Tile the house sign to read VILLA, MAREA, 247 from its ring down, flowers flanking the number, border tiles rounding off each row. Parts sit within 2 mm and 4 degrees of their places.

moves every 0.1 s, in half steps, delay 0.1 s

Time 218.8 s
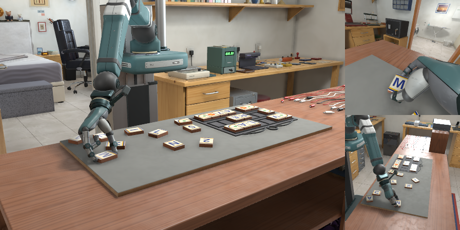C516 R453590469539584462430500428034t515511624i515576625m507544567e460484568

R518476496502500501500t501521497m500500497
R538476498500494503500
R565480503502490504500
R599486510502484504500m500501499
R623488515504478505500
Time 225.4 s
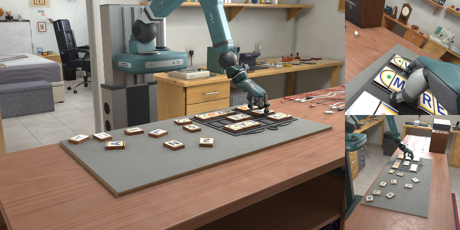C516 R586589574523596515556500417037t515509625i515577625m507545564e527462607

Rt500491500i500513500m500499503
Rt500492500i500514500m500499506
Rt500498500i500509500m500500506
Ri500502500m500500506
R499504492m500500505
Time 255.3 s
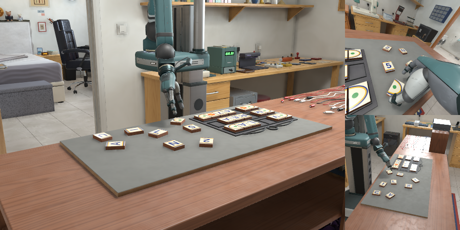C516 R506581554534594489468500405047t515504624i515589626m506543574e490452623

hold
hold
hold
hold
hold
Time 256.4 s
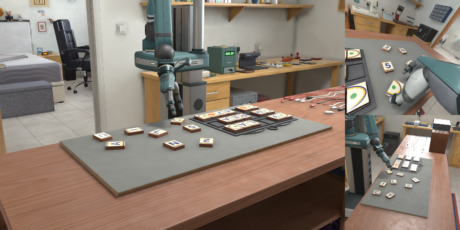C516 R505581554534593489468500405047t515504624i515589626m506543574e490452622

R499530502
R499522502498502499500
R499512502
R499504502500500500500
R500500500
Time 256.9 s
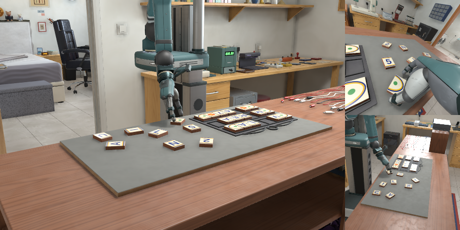C516 R505587554534593488467500405047t515504624i515589626m506543574e490456618

hold
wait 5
R500510500
R501520498
R501520498
R500514500t500506500i500495500
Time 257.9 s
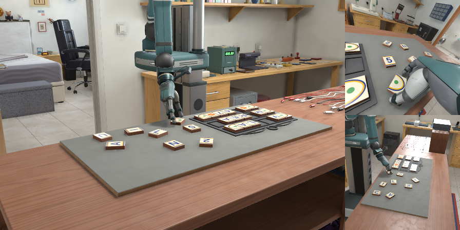C516 R505589554534593488468500405047t515504624i515589626m506543574e490458617

Rt500512500i500489500
R500502500t500512500
Rt500511500i500489500
Rt500501500i501498500
Rt500509499i501491499m501500498
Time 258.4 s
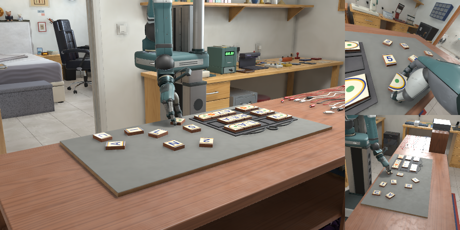C516 R505591554534593488468500405034t515512625i515580626m506543574e490459616

Rt501516498i502484497m501500497
Rt501519497i501481496
Rt502522496i502480496m500500497
Rm500500497
Rm500500497
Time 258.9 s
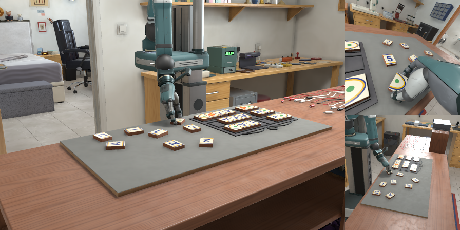C516 R505591554534593488468500405033t515513624i515578625m507543571e490459616

Rt501521497m500500497
R499498502
R499494502m500500497
R500488500
R500478500m500500497
R503472500500498500500
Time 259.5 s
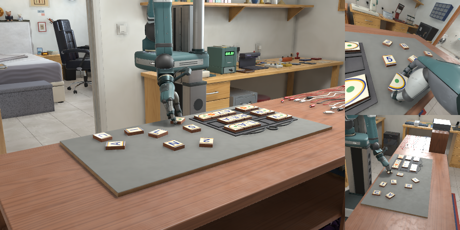C516 R505590554534593488468500405033t516513624i515578625m507543566e490458616

R520472493501486508500
R543474485500470517500m500501499
R568478478499452529500
R586480474498440536500
R601484475496432539500
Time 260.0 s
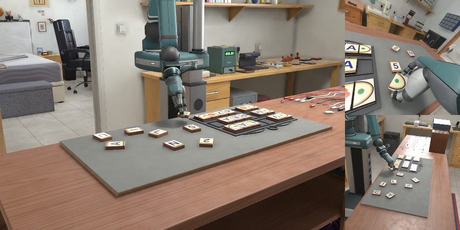C516 R511584552527596493482498402033t515513624i515578625m507544563e494454621

R605490478493428540500
R600496482493434537500
R587502487493446530500
R564508495495462521500
R541510498498474513500
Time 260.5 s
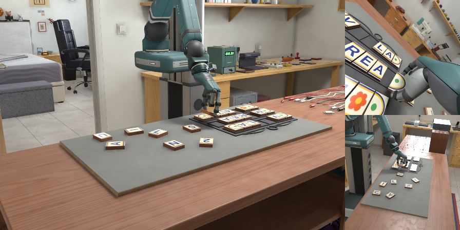C516 R535581546495600495542498409033t515513624i515578625m507544563e505458621

R523506499498488506500
hold
hold
hold
hold
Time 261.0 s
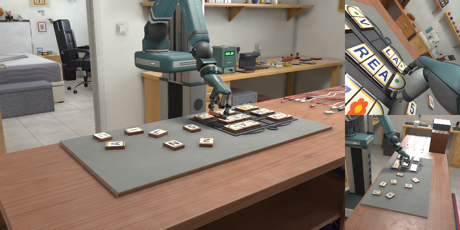C516 R542583545487599491556500417033t515513624i515578625m507544563e508460620

Rt501519497i501482497m500501499
Rt501516498i501485498
Rt501513499i501488499
Rt501512499i501489499
Rt501510499i501490499
Ri501490499
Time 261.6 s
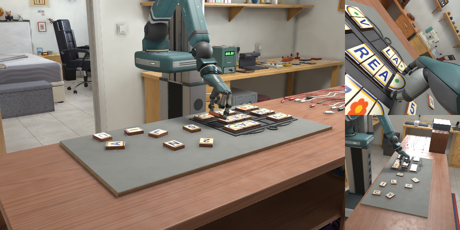C516 R542583545488599491556500417034t516513624i515579625m507545562e508460620

R500502500t501509499i501491499
R500512500t500508499
R501522498499498502500i500492499m500500501
R501522498
R502514501
R499510502
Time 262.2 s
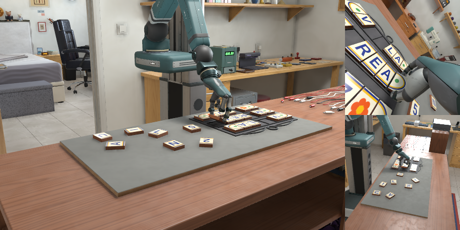C516 R542586545487599491557500418035t516512624i515579625m507545563e509462618

R497506500t500508500
R497506498m500499501
R498506499
R500508500
R502508501
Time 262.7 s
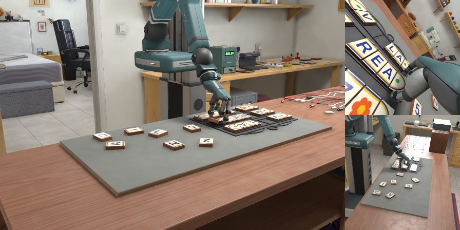C516 R542588545487599491557500418035t515512624i514579625m507545564e509464617

hold
hold
R499502502
hold
hold
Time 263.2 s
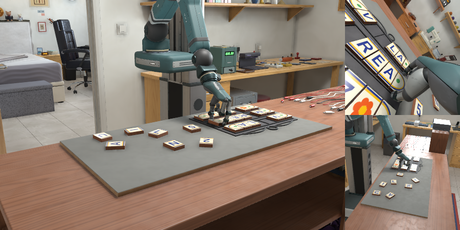C516 R542589545487599491557500418034t515512625i514579625m507544564e510464617

hold
Rt501504500i501496500
Rt500499500i500499500
Rt500498500i500502500
Rt500496500i500504500
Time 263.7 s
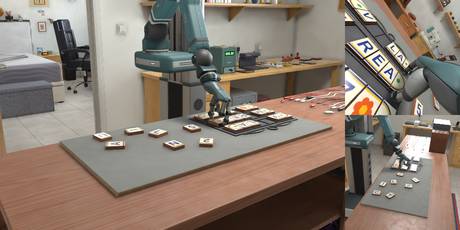C516 R542590545487599491557500418036t515511625i514580625m507544564e510464617

Rt500491500i500510500m500499503
Ri500511500m500499506
Rt500496500i501507500m500500506
Ri501501500m500500506
R500498500m500500505
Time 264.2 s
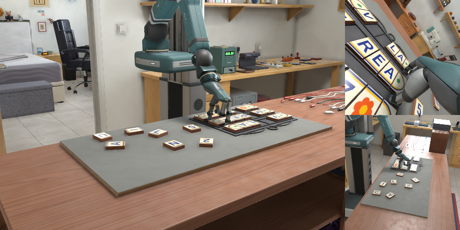C516 R542590545487599491557500418049t515504625i515591625m507544570e510464617

hold
R500492500
R500482500
R492474494501508496500
R475472484501520488500
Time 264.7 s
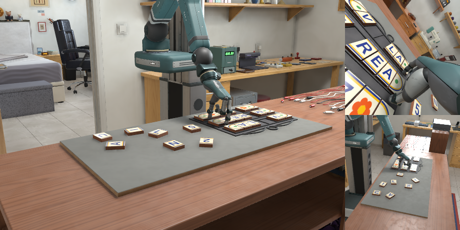C516 R542587545487599491557500418048t515504625i515590625m507543574e509463618

R453478473501534481500
R436482463503548472500
R420488456502558467500
R408492452500562463500
R400498454498564462500
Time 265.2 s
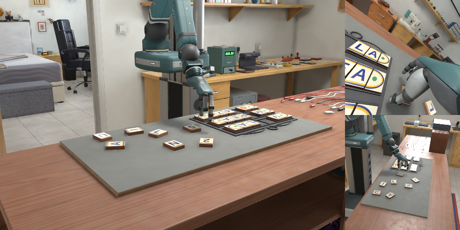C516 R528582536508600494519493402048t515504625i515590625m507543574e502461617

R396500456497564460500
R394504459495564459500
R390510464494562458500
R391514469492558460500
R403518476492550464500
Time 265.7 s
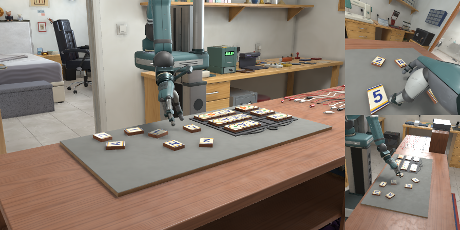C516 R505583525535592480464493407048t515504625i515589625m507543574e489464612

R423518483493538472500
R447518491495524484500
R468514496497514490500
hold
R496502499
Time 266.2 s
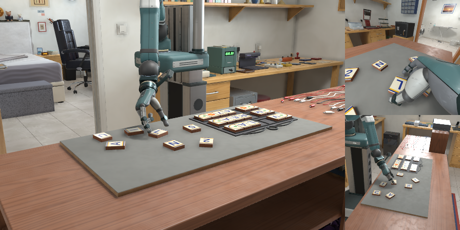C516 R488587521545581463437500422048t515504625i515589625m507543574e481470608

hold
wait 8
R502510497
R505520494
R504520495
R501514498t500505500i500494500
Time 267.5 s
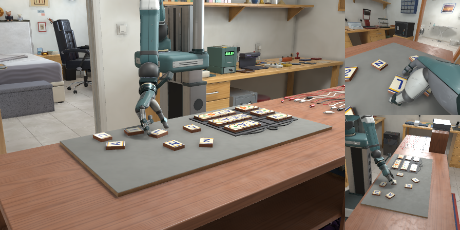C516 R488588520545581463437500423048t515504625i515589625m507543574e481472606

R500508500t500511500i500488500
Ri500488500
Rt500510500i500488500
Rt500510500i500501500
Rt500505499i501494499
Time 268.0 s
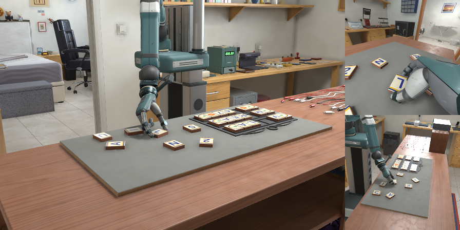C516 R488591520546581463437500423035t516511625i515579626m507543574e481473606

Rt500512499i501487498m500500497
Rt500517498i502478496
Rm500500497
Rt500521497i502479496m500500497
Rm500500497
Rm500500497
R500498500
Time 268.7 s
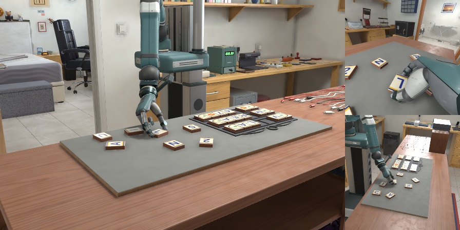C516 R488591520546581463437500423034t516512625i516577625m507543569e481473606

R500494500m500500497
R498488499
R500478500
R502472501500498503500m500501497
R506470505508488513500
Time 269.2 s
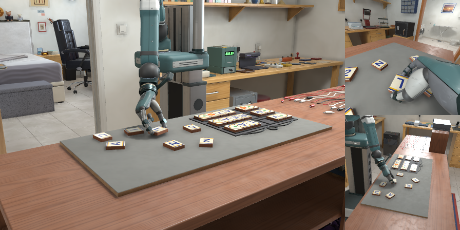C516 R488588520546581463437500422033t515512625i516577625m507543565e481471607

R513474509515476523500
R518476516524462535500
R522480524529450541500
R523484529534442545500
R522486534535436543500
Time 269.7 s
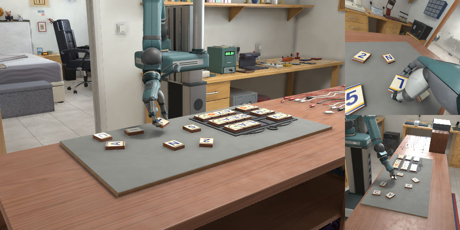C516 R491583525528596492464502407034t515512625i516577625m507544563e483464612

R519488534535432541500
R518490536534428538500
R515492536535426533500t502521497
R513494537534426528500
R511496536534424525500
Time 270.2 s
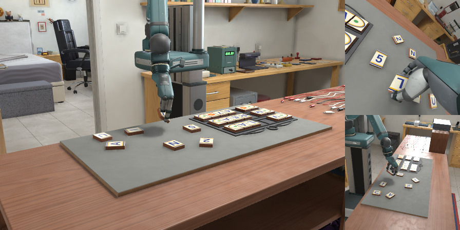C516 R494580536486595527522530407034t515512625i516577625m507544563e487462613

R511498536535422521500
R509498532535422516500
R509500529534420511500
R508500526534420508500
R509500524535420503500
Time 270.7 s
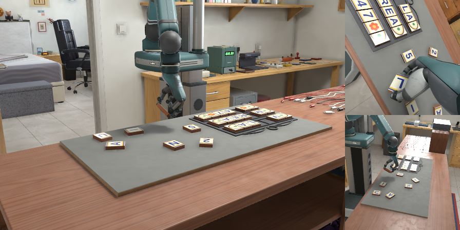C516 R495579544452582531564557449034t515512625i516577625m507544563e491467610

R510500520536422499500
R511502518538422496500
R511504516539422491500
R515506513539422487500
R519510511540426482500
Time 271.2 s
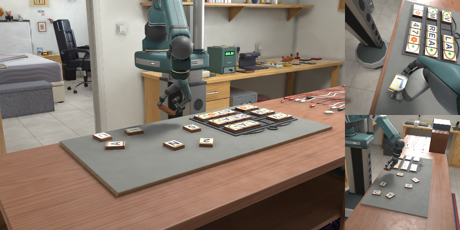C516 R498579549436576513576558531034t515512625i516577625m507544563e496477605

R520512510541428478500
R523512509542428474500
R524512511541432471500
R524512511539442471500
R522512507533452475500
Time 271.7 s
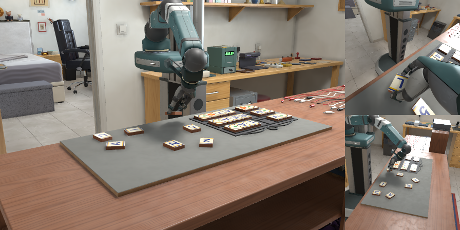C516 R504583551450586506544520587034t515512625i516577625m507544563e501493600

R516512505524466481500
R512512504517478487500
R506508502508490493500t503521497
hold
R500500500500500500500
